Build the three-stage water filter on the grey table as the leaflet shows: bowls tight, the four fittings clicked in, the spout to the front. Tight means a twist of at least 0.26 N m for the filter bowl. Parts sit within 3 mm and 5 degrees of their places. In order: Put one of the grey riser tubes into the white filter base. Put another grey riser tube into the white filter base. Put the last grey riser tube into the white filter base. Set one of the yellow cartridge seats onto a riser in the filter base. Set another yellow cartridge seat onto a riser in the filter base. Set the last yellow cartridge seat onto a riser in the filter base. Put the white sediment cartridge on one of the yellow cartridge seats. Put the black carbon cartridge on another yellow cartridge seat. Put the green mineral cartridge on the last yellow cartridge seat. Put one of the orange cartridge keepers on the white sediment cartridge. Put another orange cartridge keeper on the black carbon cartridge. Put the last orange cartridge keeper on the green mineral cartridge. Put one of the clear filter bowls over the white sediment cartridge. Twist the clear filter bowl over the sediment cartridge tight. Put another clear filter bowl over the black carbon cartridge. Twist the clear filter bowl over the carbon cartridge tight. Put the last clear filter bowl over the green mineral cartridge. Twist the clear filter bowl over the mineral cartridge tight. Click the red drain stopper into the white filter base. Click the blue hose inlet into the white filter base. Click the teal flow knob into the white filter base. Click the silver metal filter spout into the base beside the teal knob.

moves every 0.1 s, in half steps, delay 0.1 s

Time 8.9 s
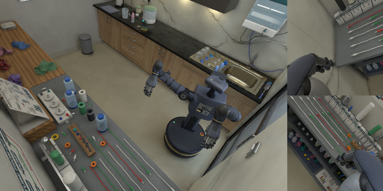C548 R541734481500600500457500410096t515488623i521606624m504606625r487607622l472604602e563745554 L622724373500600500543500590096t515512623i521394624m504394625r487393622l472396602e691724421

hold
Rm500498500
Ri498500500m500481499r500489501l500498501
Ri496500500m500456485r500458494l502476507
Ri495500500m502445462r502437467l506446496
Rm502459456r503450448l507439468
Ri498500500m502483469l505462455
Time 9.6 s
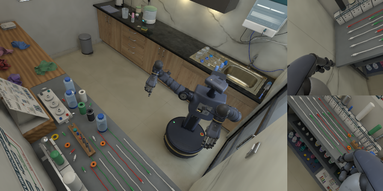C548 R541734481500600500457500410072t515488623i516604624m506545585r490540580l478541586e563745554 L622724373500600500543500590096t515512623i521394624m504394625r487393622l472396602e691724421

Rl501489465
Rm500499494l500500486
Rm500500496r500500495l501500495
R500498500l501501497 L500498500
R500492500r500501497l500501497e500492500 L500492500e500492500
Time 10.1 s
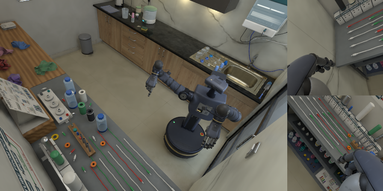C548 R541734481500600500457500410072t515488623i515605624m506544575r490540567l479538561e563745554 L622724373500600500543500590096t515512623i521394624m504394625r487393622l472396602e691724421

R500486500l500501499e500486500 L500486500e502486498
R502478500e500480500 L502478500e502478498
R502472500e500474500 L502472500e502472498
R500466500e500466500 L500466500e500466498
R500460500e500460500 L500460500e498460500
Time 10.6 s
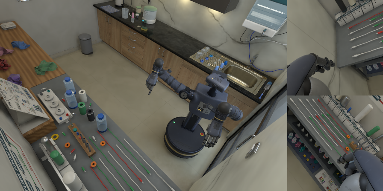C548 R541727481500600500457500410072t515488623i515605624m506544575r490541566l479539560e563738554 L622717373500600500543500590096t515512623i521394624m504394625r487393622l472396602e691717421

R502454500e502454500 L500454500e494456506
R502448500e504450498 L502448500e488454516
R500452500e502454498 L502452500e490456514
R500460500e500460500 L500458500e496460504
R500460500e500460500 L498458500e498460502
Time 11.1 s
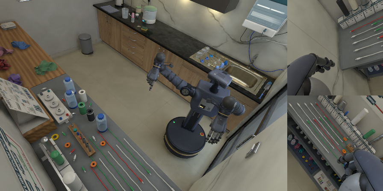C548 R541715481500600500457500410072t515488623i515605624m506544575r490541566l479539560e564725554 L622705373500600500543500590096t515512623i521394624m504394625r487393622l472396602e689705423

R500458500e500458500 L500458500e500458500
R500458500e500458500 L502458500e502458500
R502458500e500458500 L502458500e498460502
R502460500e500460500 L500460500e500460498
R500460500e500460500 L500460500e502460498
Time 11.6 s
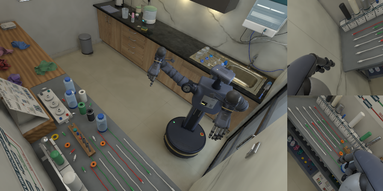C548 R541703481500600500457500410072t515488623i515605624m506544575r490541566l479539560e564713554 L622693373500600500543500590096t515512623i521394624m504394625r487393622l472396602e689694423

R500460500e500462500 L500460498e502460498
R502458500e500458500 L500458500e500458502
R502458500e500460500 L502460500e502458498
R500460500e500462500 L502460500e502460498
R500458500e500460500 L500458500e496460504
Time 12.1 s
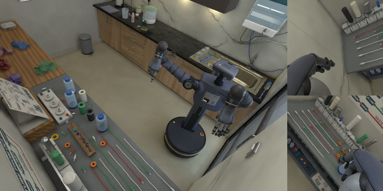C548 R541692481500600500457500410072t515488623i515605624m506544575r490541566l479539560e564702554 L622682373500600500543500590096t515512623i521394624m504394625r487393622l472396602e689682423

R500458500e500460500 L498458500e498460502
R500458500e500458500 L500458500e500458500
R500460500e500460500 L502458500e502460498
R502460500e500460502 L502460500e504460496
R502458500e500460500 L502460498e500460500
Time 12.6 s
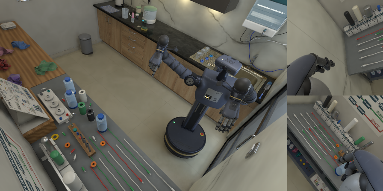C548 R541679481500600500457500410072t515488623i515605624m506544575r490541566l479539560e564691554 L622669373500600500543500590096t515512623i521394624m504394625r487393622l472396602e689671423

R500460500e500460500 L500460498e500460500
R500460500e500458500 L500458502e500458500
R500460500e500462500 L500460500e504460496
R502456500e500458500 L500458500e498458502
R502456500e500458500 L502458500e498458504
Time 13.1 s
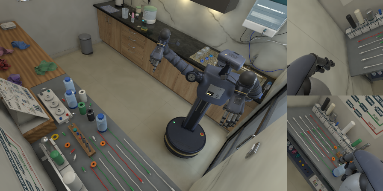C548 R541669481500600500457500410072t515488623i515605624m506544575r490541566l479539560e564679554 L622659372500600500543500590096t515512623i521394624m504394625r487393622l472396602e689660423

R500462500e500462500 L500462500e502462498
R500462500e500462500 L500460500e500460498
R500458500e500458500 L500458500e498458502
R500458500e500458500 L500458500e500458500
R502458500e500458500 L502458500e502458498
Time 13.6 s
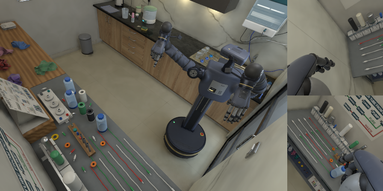C548 R541657481500600500457500410072t515488623i515605624m506544575r490541566l479539560e564668554 L622648373500600500543500590096t515512623i521394624m504394625r487393622l472396602e689648423

R502460500e500460500 L502458500e502460498
R502460500e500462500 L502460500e502460498
R500460500e500462500 L500462500e502462498
R500464500e498464502 L500464500e506462492
R500472500e496470502 L500470500e516464480
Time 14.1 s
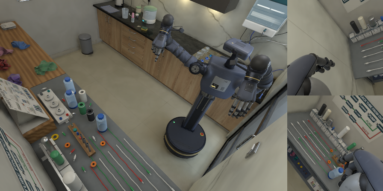C548 R541647481500600500457500410072t515488623i515605624m506544575r490541566l479539560e564657554 L622637373500600500543500590096t515512623i521394624m504394625r487393622l472396602e690637422

R500478500e496478502 L502478500e512472484
R500484500e498486500 L502486498e504484496
R500490500 L500492500e498492502
R500496500
hold
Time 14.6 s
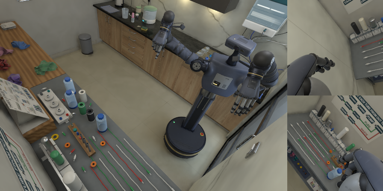C548 R541643481500600500457500410072t515488623i515605624m506544575r490541566l479539560e563654554 L622633372500600500543500590096t515512623i521394624m504394625r487393622l472396602e692633420

hold
hold
hold
Rt500508501i500492501 L522512500500498500500e544500468
Rt500512501i500489501 L542526502500496500500e582504444
Rt500512501i500488501 L560536500e592510440
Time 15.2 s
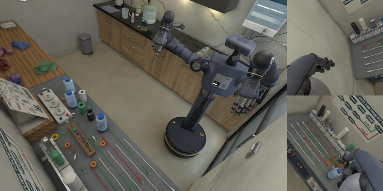C548 R540644481500600500457500410060t515495624i515598625m506544575r490541566l479539560e563654554 L626636373500600500542500591096t515512623i521394624m504394625r487393622l472396602e700633414

Rt500513500i500487500 L568540502502496500500
Rt500513500i500486500 L570544504502494500500
Rt500513500i500488500 L568544506500494500500
Rt500512500i500487500 L568546506500494500500
Rt500511500i500488500 L572546506502494500500
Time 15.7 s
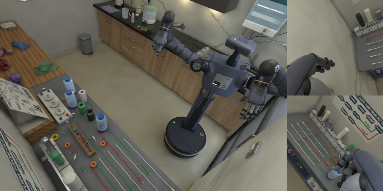C548 R541643481500600500457500410034t515512624i515580625m506544575r490541566l479539560e563654554 L643647374500600499537501593096t515512623i521394624m504394625r487393622l472396602e725640402

Rt500509500i500490500 L578548506502494498500e584526480
Rt500508500i500496500 L582552506502494498500e586528486
Rt500503499i500495499m500500499r500500499l500500499 L506500496500500500500
Rt501512497i501485496m500500497r500500497l500500497 L506506496
Rt502520494i503477493m500500497 L502502498
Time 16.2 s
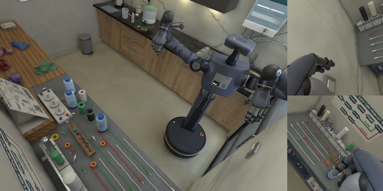C548 R541643481500600500457500410016t515525624i516567625m506544574r490541566l479539559e563654554 L651653376500600499535501594096t515512623i521394624m504394625r487393622l472396602e732642400

Rt502519495i503481494m500500497r500500497l501500497
Rt501514496i501491497m500500497r500500497l501501497
Rt498486504i497518505m500500502r500500502l500500502
Rm500499503r500500502l500499503 B500500496
B501500491
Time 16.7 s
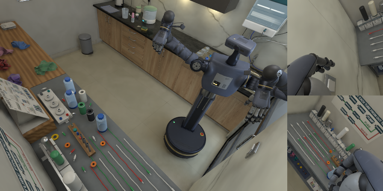C548 R541643481500600500457500410001t516534622i516559623m506544571r490540564l479539557e563654555 L651653376500600499535501594096t515512623i521394624m504394625r487393622l472396602e732642399

Rt500495501m500500502r500500502l500500502 B503500483
B504500476
L488506490 B504500470
R492506488 B505500465
B506500459
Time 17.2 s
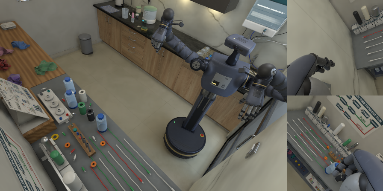C548 R537644493500600500448500414015t515525624i515568625m506543574r490540566l479539560e567654565 L636653377500600500544500590096t515512623i521394624m504394625r487393622l472396602e720642394

R504496508 L504496506 B506500453
B507500448
R500500500 L498500502500500500500
R496504486 B499500512
B498500519
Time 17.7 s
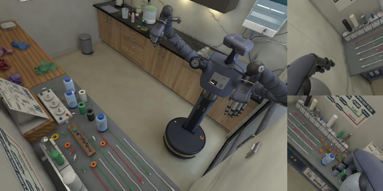C548 R536643502500600500444500417015t515525624i515568625m506543574r490540566l479539560e570654571 L629653380500600499549501587096t515512623i521394624m504394625r487393622l472396602e713642392

L504500494
hold
hold
hold
hold
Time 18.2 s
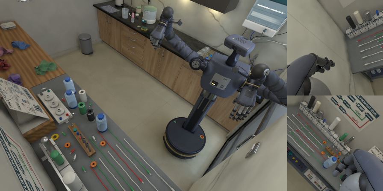C548 R538643499500600500446500416015t515525624i515568625m506543574r490540566l479539560e568654568 L633653379499600499547501588096t515512623i521394624m504394625r487393622l472396602e716642393

hold
hold
hold
hold
hold
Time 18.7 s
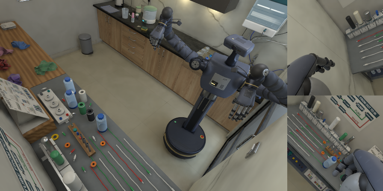C548 R537643498500600500446500416015t515525624i515568625m506543574r490540566l479539560e568654568 L633653379500600500547501588096t515512623i521394624m504394625r487393622l472396602e716642393

hold
hold
hold
hold
hold
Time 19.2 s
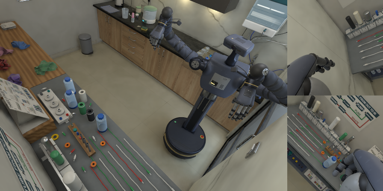C548 R537643498500600500446500416015t515525624i515568625m506543574r490540566l479539560e568654568 L633653378500600500547500588096t515512623i521394624m504394625r487393622l472396602e716642393

B494500493
B480500478
R502498508 B465501461
L506492520 B456502450
R514494528 B454502449
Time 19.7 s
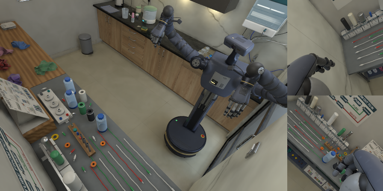C548 R543644523500600501437501422015t515525624i515568625m506543574r490540566l479539560e583654591 L626654394500600500556500583096t515512623i521394624m504394625r487393622l472396602e711642401

B460502457
R502500494 B474501472
L494510474 B491500490
R484506464 L488514466 B502500495
B507500487
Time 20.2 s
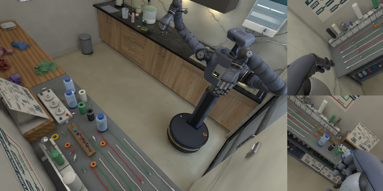C548 R555643550499600499430499428015t515525624i515568625m506543574r490540566l479539560e598654610 L625652413499600499563501578096t515512623i521394624m504394625r487393622l472396602e708642409

B509500476
B512500466
R506498522 B514500457
L498498508 B517499450
B520499444
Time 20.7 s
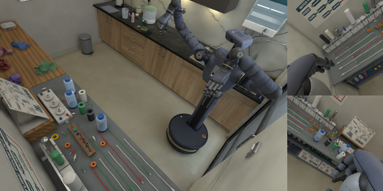C548 R553643562500600500422500437015t515525624i515568625m506543574r490540566l479539560e605654619 L607652419499600499572501570096t515512623i521394624m504394625r487393622l472396602e686642404

B523499439
R496500496 B525499433
L500498504 B526498428
R504500510 B527498424
B529498422
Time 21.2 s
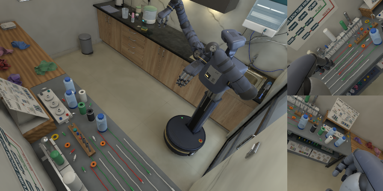C548 R555643589500600500409500459015t515525624i515568625m506543574r490540566l479539560e621654632 L571653436500600500587500549096t515512623i521394624m504394625r487393622l472396602e644642405

B529498420
B529498419
B529498420
B529498421
B528498423
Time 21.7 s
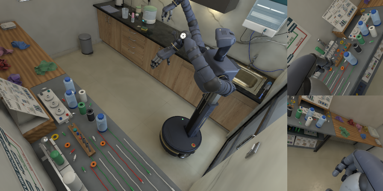C548 R568643620500600500401500488015t515525624i515568625m506543574r490540566l479539560e644654642 L537653470500600500598500521096t515512623i521394624m504394625r487393622l472396602e597642418

B526498427
B525498432
B523498438
B521499445
B518499452
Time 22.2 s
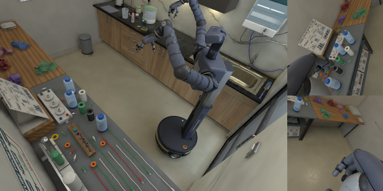C548 R587643645500600500401500515015t515525624i515568625m506543574r490540566l479539560e665654645 L517653508500600500600500494096t515512623i521394624m504394625r487393622l472396602e562642440

R500500498 B515499458
B512499466
L504498496 B509499476
R502498496 B506499485
R498498494 B503499493
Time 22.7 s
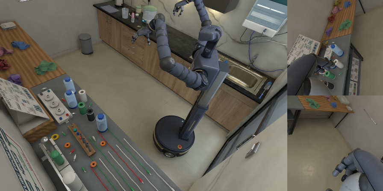C548 R598644655500600500404500527015t515525624i515568625m506543574r490540566l479539560e674654644 L511653528500600500598500481096t515512623i521394624m504394625r487393622l472396602e549642453

L500500494
hold
hold
hold
hold
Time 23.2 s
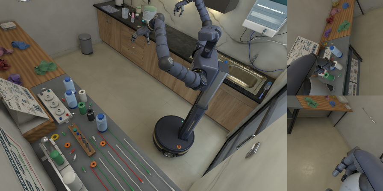C548 R598643654500600500404500528015t515525624i515568625m506543574r490540566l479539560e674654644 L511653528499600500598501481096t515512623i521394624m504394625r487393622l472396602e548642453

hold
hold
hold
L506514476500498500500 B500500500
L512530454500496500500
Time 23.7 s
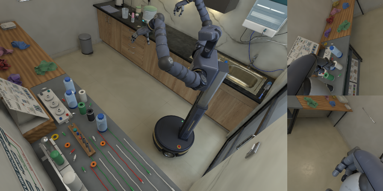C548 R598643654500600500404500528015t515525624i515568625m506543574r490540566l479539560e674654644 L511653528499600500598501481096t515512623i521394624m504394625r487393622l472396602e548643451

L514538440500496500500
L514540434500496500500
L514542432500494498500
L516546432500494498500
L518548432500494500500e518532428
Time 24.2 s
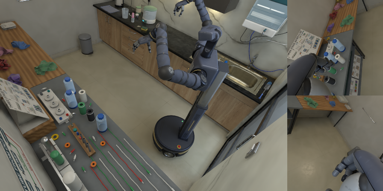C548 R598643654500600500404500528015t515525624i515568625m506543574r490540566l479539560e674654644 L515664511500600500599501486096t515512623i521394624m504394625r487393622l472396602e549652432

L518548428500494500500e524532426
L518550422500494498500e528538426
L518552418500494498500e534542426
L518552418498494498500
L518552420498494500500
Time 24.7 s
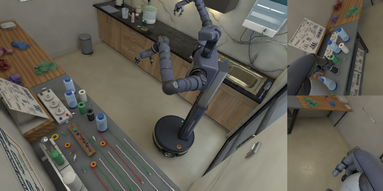C548 R598643654500600500404500528015t515525624i515568625m506543574r490540566l479539560e674654644 L520679490499600501600501491096t515512623i521394624m504394625r487393622l472396602e558663412

L520554420500494500500
L520554420500494498500
L520552420498494498500
L518552420500494500500
L518550422500494500500
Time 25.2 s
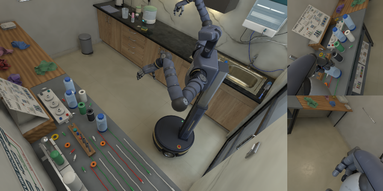C548 R598643654500600500404500528015t515525624i515568625m506543574r490540566l479539560e674654644 L526693468500600500600500497096t515512623i521394624m504394625r487393622l472396602e576677393

L518548426500494500500
L518548428500494500500
L518546430498494500500
L516544434498494498500
L514542440500494498500e576530484
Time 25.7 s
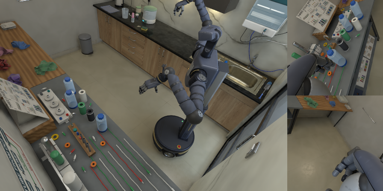C548 R598643654500600500404500528015t515525624i515568625m506543574r490540566l479539560e674654644 L531708446500600500600500503096t515512623i521394624m504394625r487393622l472396602e600686384

L512538442500494500500
L512532450
L508520470500498500500
hold
hold
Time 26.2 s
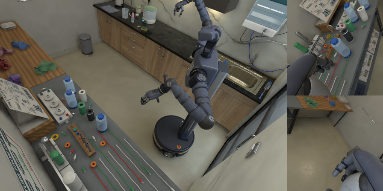C548 R598643654500600500404500528015t515525624i515568625m506543574r490540566l479539560e674654644 L534715435500600500600500506096t515512623i521394624m504394625r487393622l472396602e613691382

hold
hold
hold
R502502500
R500506504500502500500
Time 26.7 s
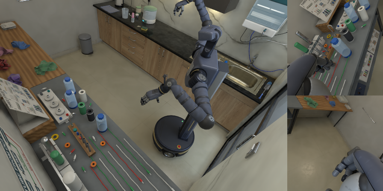C548 R598644654500600500404500528015t515525624i515568625m506543574r490540566l479539560e674654645 L534715435500600500600500506096t515512623i521394624m504394625r487393622l472396602e613691382

R500514508498504500500 L500500500
R500524512496506500500e508514502
R500532516496508500500e510520504
R498536518496510500500e508522506
R496544518494512500500e506528508
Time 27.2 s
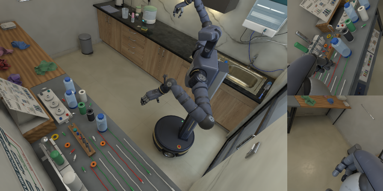C548 R598651658500600497406501534015t515525624i515568625m506543574r490540566l479539560e676659646 L534715435500600500600500506096t515512623i521394624m504394625r487393622l472396602e613691382

R492554518492512498500e504536510
R486560516492510498500e504538510
R482564512492510500500e502540510
R476570506492508500500e496544512
R468574498494506498500e492546512
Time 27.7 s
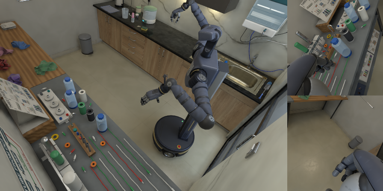C548 R594668661500599489410505543015t515525624i515568625m506543574r490540566l479539560e676670649 L534715435500600500600500506096t515512623i521394624m504394625r487393622l472396602e613691382

R462574488494504498500e482546514
R454574478494502498500e478546514
R446572470494500498500e472542512
R442570460496498500500e466540512
R440564448498494500500e462536512 Le500500498
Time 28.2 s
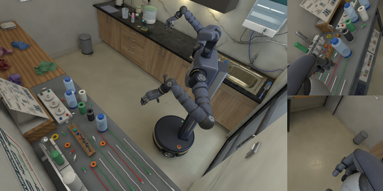C548 R582686655501599484411508544015t515525624i515568625m506543574r490540566l479539560e669682652 L534715435500600500600500506096t515512623i521394624m504394625r487393622l472396602e613691382

R438556438500490502500e456530510 Le500500498
R438550430502490502500e454520508 Le500500498
R442544424502488502500e452516508 Le500502498
R448538420504486502500e452510508
R454534420506486502500e448504504
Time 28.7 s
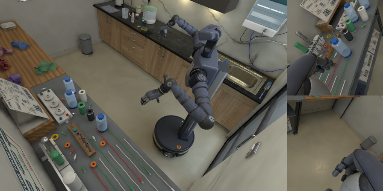C548 R565702634502599486406507534015t515525624i515568625m506543574r490540566l479539560e656688655 L534715435500600500600500506096t515512623i521394624m504394625r487393622l472396602e613691382

R460530420506486502500e452498504
R466526422506484502500e454494502
R472522428508484504500e456490500
R478518434508486504500e462488500
R486516440506488502500e466484498 Le500498500
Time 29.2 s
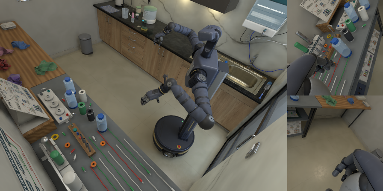C548 R556709614501600494402503521015t515525624i515568625m506543574r490540566l479539560e643686655 L534715435500600500600500506096t515512623i521394624m504394625r487393622l472396602e613691382

R490514448506490502500e470486496
R492512456506490502500e474486496
R496510464506492502500e478486496
R498508474504494502500e488488498
R498506482502494500500e490492498
